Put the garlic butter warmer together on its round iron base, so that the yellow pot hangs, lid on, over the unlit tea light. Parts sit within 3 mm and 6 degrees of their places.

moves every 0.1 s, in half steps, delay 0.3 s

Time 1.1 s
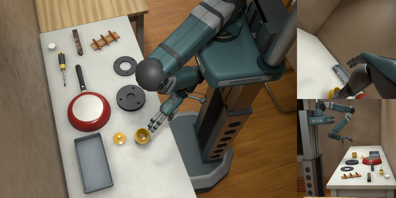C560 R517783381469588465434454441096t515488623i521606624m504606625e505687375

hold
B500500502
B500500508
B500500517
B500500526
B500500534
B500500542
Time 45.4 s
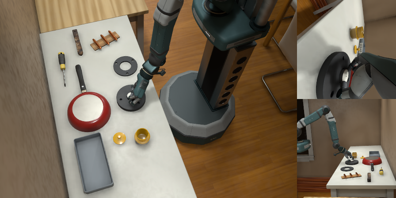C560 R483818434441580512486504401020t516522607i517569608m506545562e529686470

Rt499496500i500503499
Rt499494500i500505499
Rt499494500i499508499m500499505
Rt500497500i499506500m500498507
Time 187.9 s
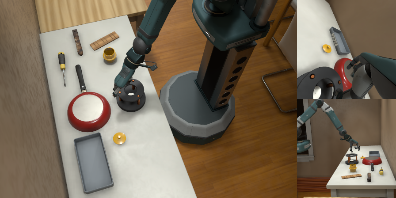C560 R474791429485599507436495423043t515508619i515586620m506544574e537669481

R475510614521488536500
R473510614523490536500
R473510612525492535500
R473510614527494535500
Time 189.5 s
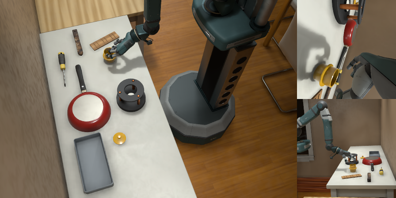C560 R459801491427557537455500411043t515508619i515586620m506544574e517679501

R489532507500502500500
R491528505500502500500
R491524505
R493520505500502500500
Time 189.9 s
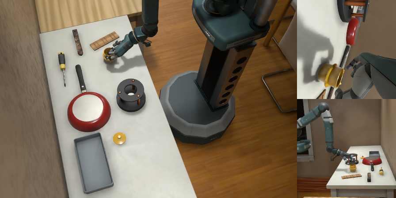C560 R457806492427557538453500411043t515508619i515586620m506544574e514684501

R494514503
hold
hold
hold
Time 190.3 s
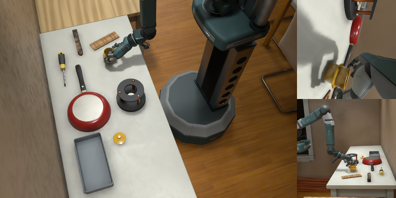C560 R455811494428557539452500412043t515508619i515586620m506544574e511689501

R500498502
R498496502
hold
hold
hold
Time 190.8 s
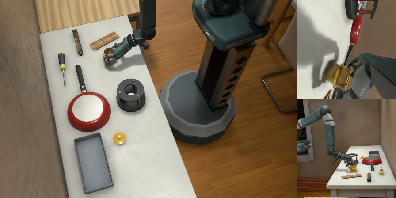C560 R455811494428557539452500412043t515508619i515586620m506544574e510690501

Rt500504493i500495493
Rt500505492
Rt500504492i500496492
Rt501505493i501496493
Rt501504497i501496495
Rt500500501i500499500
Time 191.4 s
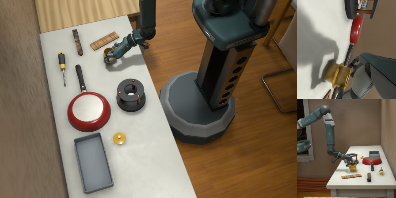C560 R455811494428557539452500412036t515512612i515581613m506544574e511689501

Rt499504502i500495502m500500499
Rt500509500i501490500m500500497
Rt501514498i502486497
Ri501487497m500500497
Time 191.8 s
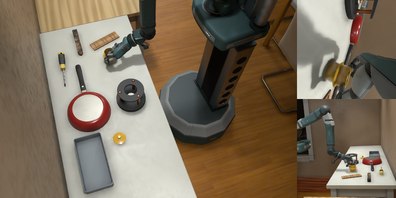C560 R455811494428557539452500412034t516514610i516581609m506544574e511689501

R500496500m500500497
R500490500i501488497m500500497
R500482500m500500497
R500474500m500500497
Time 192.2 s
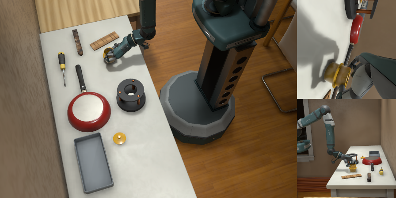C560 R455811494428557539452500412032t515515610i516578610m506544571e511689501

R500470500
R500472500m500500497
R500480500
hold
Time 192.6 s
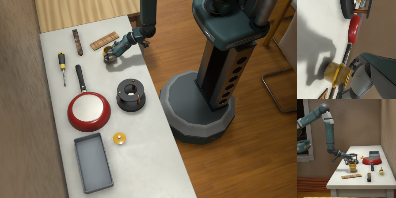C560 R455806494428557539452500412032t516515610i515578610m506544567e512686502

Rm500501498
hold
hold
R505480494
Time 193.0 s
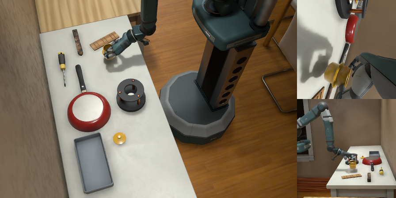C560 R455803494428557539452500412032t516515610i515578610m506544565e515682502

R510462483500496500500
R520452462500490500500
R529452445500486500500
R535458431500482500500
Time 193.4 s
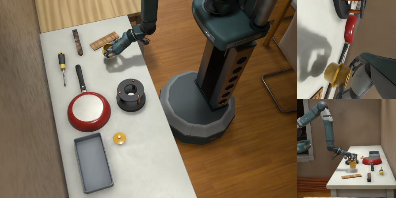C560 R455801493428557539453500412032t516515610i515578610m506545563e516681502

R537464425500480500500
R540468421500480500500
R540468417500480500500
R540470417500478500500
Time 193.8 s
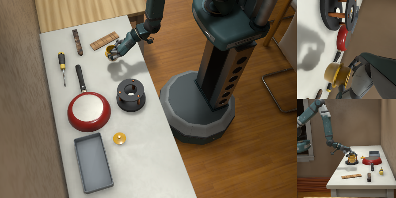C560 R461791480424557531463500407032t516515610i515578610m506545563e524672498

R540470417500478500500
R542472418500478500500
R542472418500478500500
R542476418500478500500t500513497
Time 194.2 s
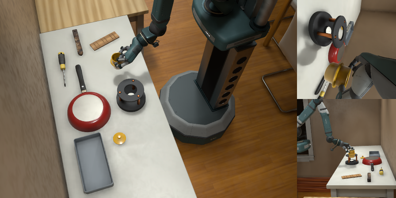C560 R469785463420557519477500403032t516515610i515578610m506545563e533666493

R542484416500480500500
R538500421500480500500
R533518433500484500500
R522530456500490500500
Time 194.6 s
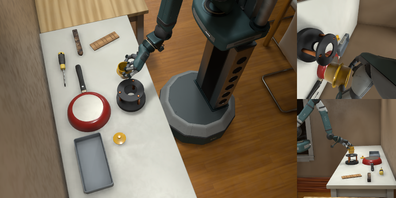C560 R478780446418556507492501400032t515515610i515578610m506545563e541662488

R512534477500494500500
R507522491
hold
hold
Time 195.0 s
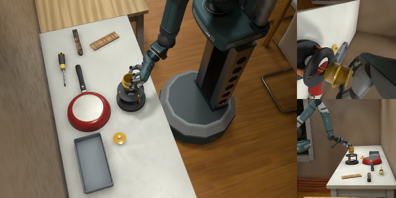C560 R483784434417556499502501400032t515515610i515578610m506545563e542665481

hold
R500500500
R500504500498500500500
R500506500498500502500
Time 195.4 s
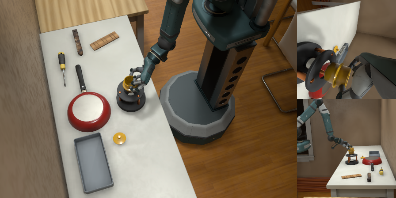C560 R483786433417556499503501400032t515515610i515578610m506545563e541667479

R500508500
R500510500
R500510500
R500510500
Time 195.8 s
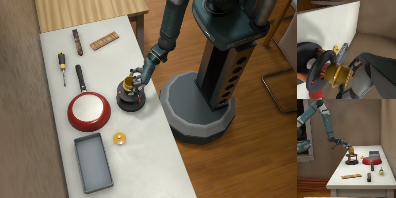C560 R483787433417556498502500400032t515515610i515578610m506545563e540668479

R500510500
R500512500
R502512502
R502512502
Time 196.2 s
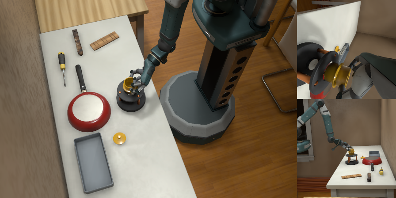C560 R483789433417555498503500400032t515515610i515578610m506545563e539670477

R500510500
R500510500
R500512500
R500512500
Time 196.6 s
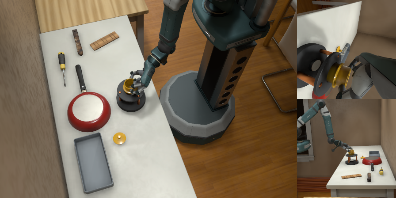C560 R484792433417555498502500400032t515515610i515578610m506545563e538672476

R500510500
R500510500
R500510500
R500508500
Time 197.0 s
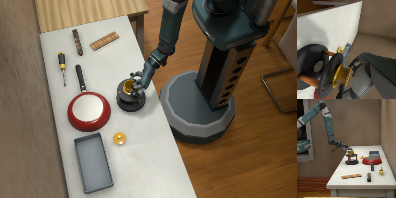C560 R483794433417555498502500400032t515515610i515578610m506545563e536674475

R500504500
hold
hold
Rt499508499i501492499
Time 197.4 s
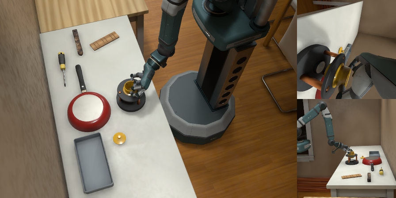C560 R483796433417555498502500400032t515515610i515578610m506545563e535676474

Rt500502500i500498500
Rt499498503i500501503
Rt499497505i500503505
Rt499497507i500501506
Rt501498505i500503505
Rt501498503i500502503m500500502
Rm500499504
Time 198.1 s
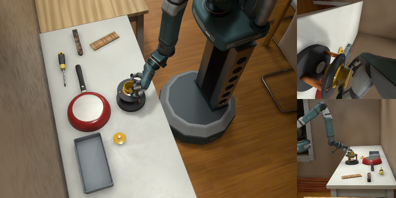C560 R483796433417555498503500400035t514512613i515581613m506545563e535676473

Rt500498500i500502500m500500506
Rm500500506
Rm500500506
Rt500499500m500499505
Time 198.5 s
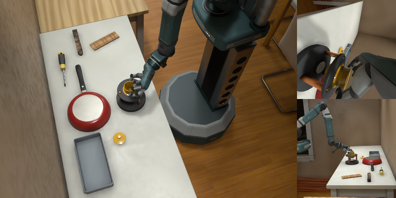C560 R483796433417555498502500400039t515510618i515584618m506545565e535676473

hold
hold
R500496500m500500501
R500492500
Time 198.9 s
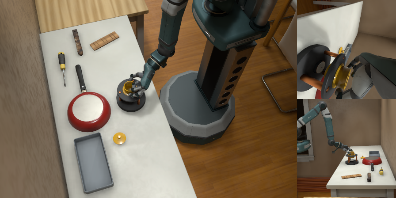C560 R483796433417555498502500400041t515508618i515585618m506544572e535676473

R500484502
R500478502
R500472500
R500466500
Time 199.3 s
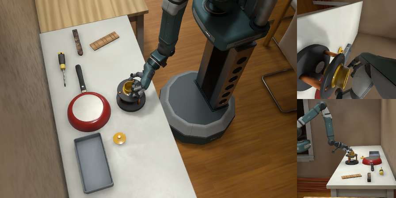C560 R483795433417556498503500400041t515508618i515585618m506543574e535676474

R500462500
R500460500
R500464500
R500472502
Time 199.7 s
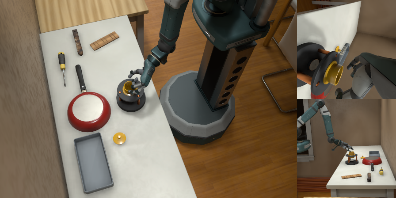C560 R483789433417555498503500400041t515508618i515585618m506543574e539671477

hold
R500496500
hold
hold
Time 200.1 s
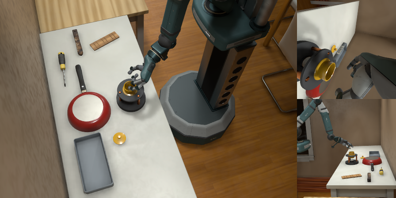C560 R484782433417555498502500400041t515508618i515585618m506543574e543665481

R497484486500498498500t501504495i501493490
R493474467498498496500t501512489i501488490
R488484437499496494500i501489491
R484506412501494490500t501510493i501492497
R481522400501494488500
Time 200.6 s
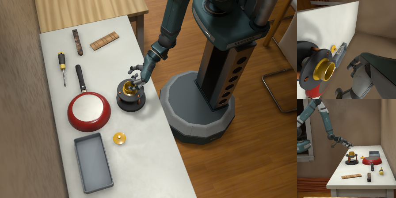C560 R483781432417556498503500400040t515509617i515583616m506543574e544664482

R484530398501494488500t500499499i501495499
R486534398499494490500t500499500i500499500
R486536398499494490500t500501500
R485544402501496490500t500503499i500497499m500500499
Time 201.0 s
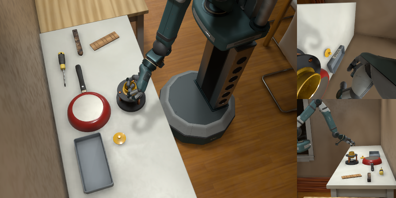C560 R480781416421561495507500400021t516522607i517571608m506543574e544667477

R487554408501496490500t501502500i500501500m500500501
R491568423501498492500m500500501
R494576439501498494500m500500501
R498572462
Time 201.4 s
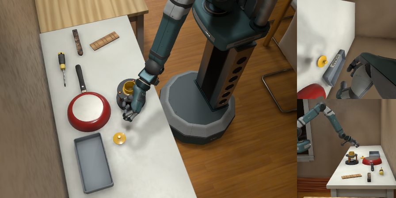C560 R476789395426567493510500400019t516522606i517569608m506543574e541678466

R502558482
R503532494498500500500
R502510498
hold
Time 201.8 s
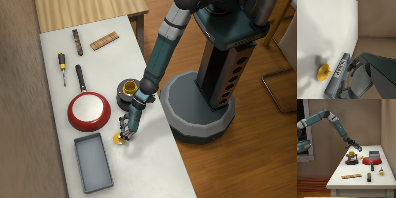C560 R474804382430571492511501401019t517523607i517570608m506543575e537694458

hold
R496518500
R488536499
R484546500500502500500
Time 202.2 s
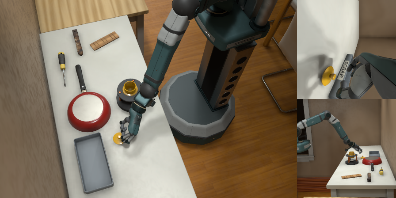C560 R474808381430571492511500401019t517523607i517570608m506543575e536697456

R486542501
R490534501500502500500
R492522499
R496512500
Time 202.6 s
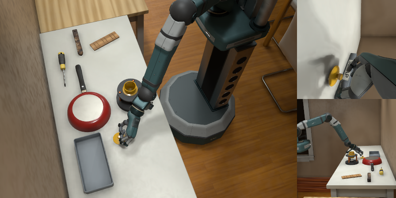C560 R472815381430571493510500401019t517523607i517570608m506543575e535703455

hold
hold
hold
Rt500505500i500495500
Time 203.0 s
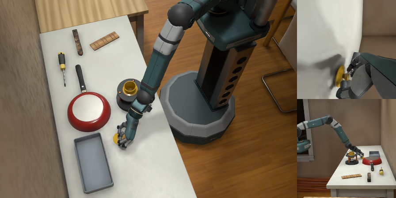C560 R470820381430571493510500400019t517523607i517570608m506543575e533708454

hold
hold
Rt500503500i501495500
Ri501495500
Rt500497500i501495500
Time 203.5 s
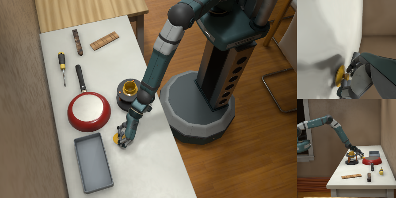C560 R470819381430571493510500400013t517527607i517566608m506543575e533708454

Ri500495500
Ri500495500
Ri500495500
Ri501495500
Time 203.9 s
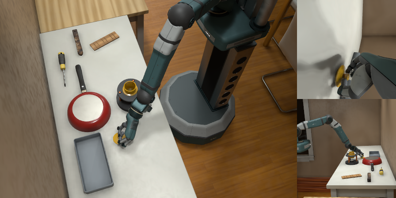C560 R470819381430571493510500400010t517527607i518561608m506543575e533708454

Ri501495500
Ri501495500
Rt500503499i500499499m500500499
Rt500506498i500497497m500500497
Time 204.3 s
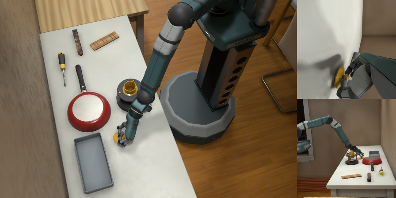C560 R470819381430571493510500400010t517525607i519556608m506543575e533708454

Rt500509497i501495495
Rm500500497
R500490500t500507497i502491495m500500497
R500472500t500505497m500500497
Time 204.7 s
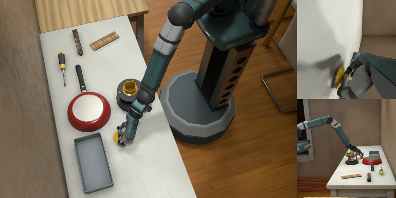C560 R470819381430571493510500400007t517528606i519555608m506544573e533708454

R500448504m500500497
R503426510m500500497
R504412520500502500500
R505404531m500500497
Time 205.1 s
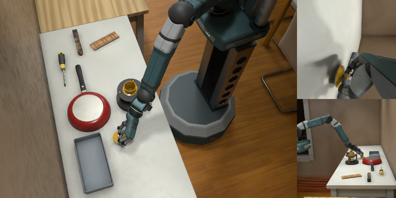C560 R470816381430571493510500400004t518531607i519557609m506544569e533706455

R508406545500504500500
R510414559500504500500t500503497m500500497
R513424574500506498500
R516436582502508498500
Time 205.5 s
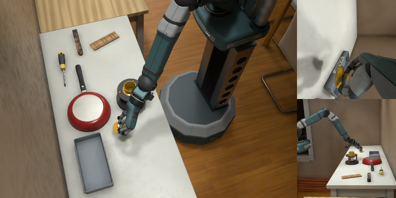C560 R472797386429570494509500400004t518531607i519557609m506544566e537690460

R518448590502508500500i501489494m500501498
R517458596500508500500
R519472600500510500500
R518488604500512500500
